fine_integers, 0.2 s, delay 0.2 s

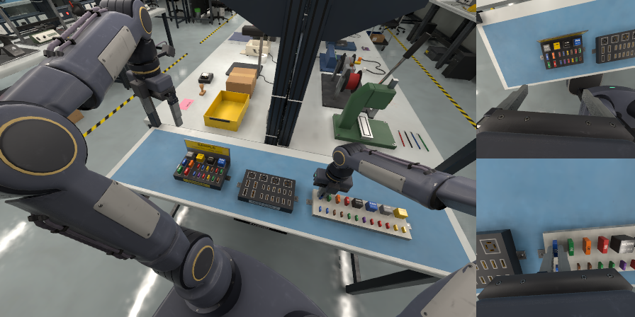R 500 -52 42, 0 1 -100, 27 -96 -1, 8. L 298 456 338, 0 0 -100, 0 -100 0, 110. Base. Camera 39 42 651, 56 34 -76, 52 -85 0
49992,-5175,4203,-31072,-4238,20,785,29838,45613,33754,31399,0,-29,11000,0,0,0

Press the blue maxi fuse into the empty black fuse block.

49711,-4376,7085,-31158,-4250,-17,4,29851,45587,33760,31410,0,-30,11000,4,22,-1
